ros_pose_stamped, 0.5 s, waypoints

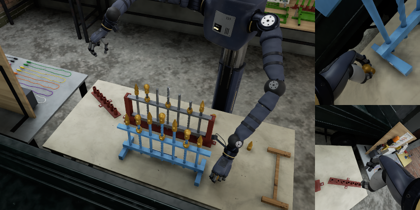R 661 -421 424, 0 0 -100, 90 -43 0, 40, tips 15 19 124, 24 74 125, 6 74 125, -10 41 66, -22 40 59. L 649 388 31, 6 1 -100, -99 -8 -6, 14, tips 15 -32 124, 24 -62 125, 6 -62 125, -10 -40 64, -21 -39 57. Base. Camera 1344 648 1252, -51 -48 -71, -68 74 -1
right_pose: {position: {x: 0.6611, y: -0.4207, z: 0.4235}, orientation: {x: 0.844, y: 0.536, z: 0.000, w: 0.001}}
right_gripper: {position: 0.0402}
right_thumb: {thumb_x: 0.0149, thumb_y: 0.0192, thumb_z: 0.1242}
right_index: {index_x: 0.0239, index_y: 0.0744, index_z: 0.1250}
right_middle: {middle_x: 0.0061, middle_y: 0.0744, middle_z: 0.1254}
right_ring: {ring_x: -0.0096, ring_y: 0.0406, ring_z: 0.0661}
right_little: {little_x: -0.0217, little_y: 0.0396, little_z: 0.0592}
left_pose: {position: {x: 0.6490, y: 0.3882, z: 0.0312}, orientation: {x: -0.735, y: 0.678, z: -0.019, w: 0.024}}
left_gripper: {position: 0.0144}
left_thumb: {thumb_x: 0.0153, thumb_y: -0.0324, thumb_z: 0.1240}
left_index: {index_x: 0.0240, index_y: -0.0619, index_z: 0.1252}
left_middle: {middle_x: 0.0064, middle_y: -0.0616, middle_z: 0.1254}
left_ring: {ring_x: -0.0098, ring_y: -0.0403, ring_z: 0.0637}
left_little: {little_x: -0.0210, little_y: -0.0390, little_z: 0.0571}
base: {forward: 0.0000, left: 0.0000, turn_left: 0.000}

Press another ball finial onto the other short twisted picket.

right_pose: {position: {x: 0.6611, y: -0.4209, z: 0.4236}, orientation: {x: 0.844, y: 0.536, z: 0.000, w: 0.001}}
right_gripper: {position: 0.0401}
right_thumb: {thumb_x: 0.0150, thumb_y: 0.0191, thumb_z: 0.1242}
right_index: {index_x: 0.0239, index_y: 0.0745, index_z: 0.1249}
right_middle: {middle_x: 0.0061, middle_y: 0.0748, middle_z: 0.1254}
right_ring: {ring_x: -0.0096, ring_y: 0.0406, ring_z: 0.0662}
right_little: {little_x: -0.0216, little_y: 0.0395, little_z: 0.0593}
left_pose: {position: {x: 0.6491, y: 0.3880, z: 0.0342}, orientation: {x: -0.735, y: 0.678, z: -0.020, w: 0.024}}
left_gripper: {position: 0.0000}
left_thumb: {thumb_x: 0.0162, thumb_y: -0.0465, thumb_z: 0.1196}
left_index: {index_x: 0.0229, index_y: -0.0551, index_z: 0.1233}
left_middle: {middle_x: 0.0063, middle_y: -0.0535, middle_z: 0.1225}
left_ring: {ring_x: -0.0097, ring_y: -0.0403, ring_z: 0.0582}
left_little: {little_x: -0.0206, little_y: -0.0398, little_z: 0.0527}
